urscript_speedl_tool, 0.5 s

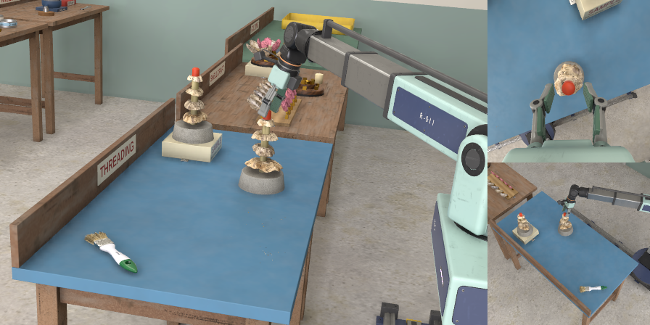R 104 499 1861, -29 94 19, 53 -1 85, 52. Base. Camera 730, 2 33 94, 100 -7 0

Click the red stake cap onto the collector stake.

speedl(in_tool([-0.007, 0.000, -0.058, 0.00, 0.00, 0.00]), a=5)
rq_move(94)
set_base([0.000, 0.000, 0.000])
